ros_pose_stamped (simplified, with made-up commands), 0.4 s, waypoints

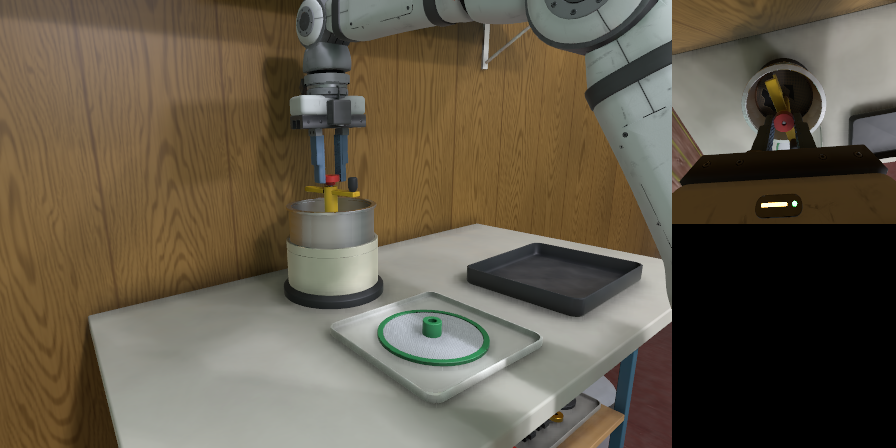R 600 -52 195, -1 0 -100, -29 -96 0, 27. Camera 136 413 262, 68 -70 -22, -72 -69 -3
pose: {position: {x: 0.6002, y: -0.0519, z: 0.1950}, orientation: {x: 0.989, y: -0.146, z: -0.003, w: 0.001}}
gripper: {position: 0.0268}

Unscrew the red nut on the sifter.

pose: {position: {x: 0.5998, y: -0.0522, z: 0.1947}, orientation: {x: 0.935, y: -0.355, z: -0.006, w: 0.006}}
gripper: {position: 0.0378}
